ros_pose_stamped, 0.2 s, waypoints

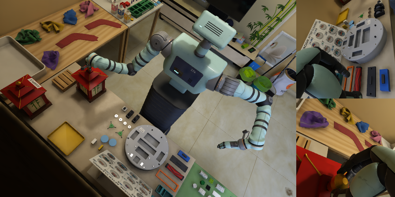R 308 -555 296, 3 0 -100, -44 -90 -2, 21, tips 11 20 105, 20 54 105, 5 54 104. L 172 467 334, 0 -1 -100, -64 77 -1, 18, tips 13 -18 104, 13 -60 106, 5 -37 63. Base. Camera 821 82 1320, -51 -15 -85, -59 77 22
right_pose: {position: {x: 0.3082, y: -0.5546, z: 0.2959}, orientation: {x: -0.974, y: 0.227, z: -0.012, w: 0.005}}
right_gripper: {position: 0.0212}
right_thumb: {thumb_x: 0.0111, thumb_y: 0.0199, thumb_z: 0.1047}
right_index: {index_x: 0.0199, index_y: 0.0536, index_z: 0.1049}
right_middle: {middle_x: 0.0047, middle_y: 0.0539, middle_z: 0.1040}
left_pose: {position: {x: 0.1724, y: 0.4673, z: 0.3342}, orientation: {x: 0.341, y: -0.940, z: 0.005, w: 0.002}}
left_gripper: {position: 0.0180}
left_thumb: {thumb_x: 0.0127, thumb_y: -0.0179, thumb_z: 0.1043}
left_index: {index_x: 0.0127, index_y: -0.0604, index_z: 0.1055}
left_middle: {middle_x: 0.0054, middle_y: -0.0366, middle_z: 0.0625}
base: {forward: 0.0000, left: 0.0000, turn_left: 0.000}

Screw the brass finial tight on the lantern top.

right_pose: {position: {x: 0.3096, y: -0.5524, z: 0.2954}, orientation: {x: -0.920, y: 0.393, z: -0.003, w: -0.001}}
right_gripper: {position: 0.0061}
right_thumb: {thumb_x: 0.0148, thumb_y: 0.0354, thumb_z: 0.1011}
right_index: {index_x: 0.0191, index_y: 0.0480, index_z: 0.1032}
right_middle: {middle_x: 0.0055, middle_y: 0.0516, middle_z: 0.1036}
left_pose: {position: {x: 0.1730, y: 0.4666, z: 0.3346}, orientation: {x: 0.341, y: -0.940, z: 0.005, w: 0.002}}
left_thumb: {thumb_x: 0.0127, thumb_y: -0.0183, thumb_z: 0.1046}
left_index: {index_x: 0.0126, index_y: -0.0611, index_z: 0.1057}
left_middle: {middle_x: 0.0054, middle_y: -0.0366, middle_z: 0.0626}
